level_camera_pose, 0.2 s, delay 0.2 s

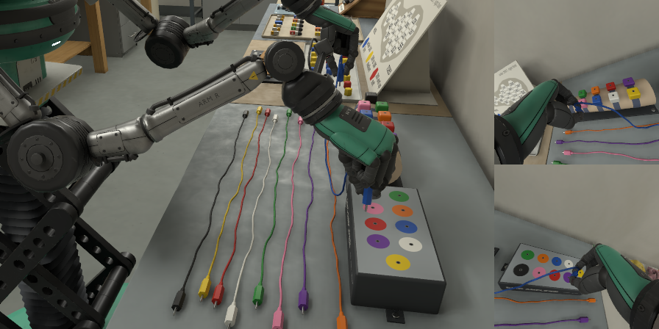R 177 367 586, 15 99 8, 89 -10 -44, 0, tips 15 37 124, 16 57 126, 7 45 63, -10 43 56, -22 42 51. L 198 321 973, 11 99 -12, -98 9 -19, 0, tips 15 -37 124, 16 -57 125, 7 -45 62, -10 -43 56, -22 -41 51. Base. Camera 508, 1 49 87, 100 -1 0
R544592396515599508589490456000t500500500i500500500m500500500r500500500l500500500 L549580493511599488402509481000t500500500i500500500m500500500r500500500l500500500 B500500500

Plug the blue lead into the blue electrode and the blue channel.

R560597397516596521590495456000t504529486i506470485m500499501 L563586489510596474402505482000t505470486i505529484l501501501
